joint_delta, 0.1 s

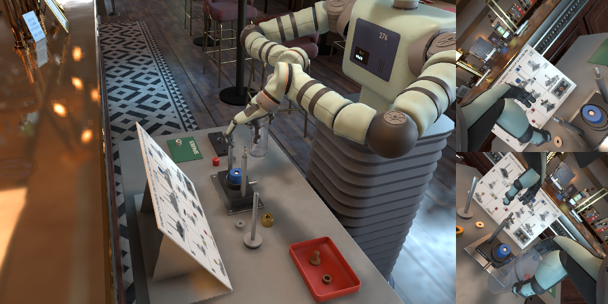R joints 65 37 -71 125 76 -121 136, 395 -46 220, 0 0 -100, 100 -1 0, 53, tips 13 5 105, 21 70 105, 5 71 106. L joints 66 43 -63 110 71 -99 103, 491 74 243, 1 0 -100, -100 9 -1, 55, tips 12 -6 104, 20 -73 105, 5 -73 105. Torso joints 350. Base. Camera 783 818 750, -26 -78 -56, -95 31 1

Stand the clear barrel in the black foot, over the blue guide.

R537451522415514519458485t501512500i499494500m500495499 L455581524515486582395501t500500500i500500500m500500500 B500500500
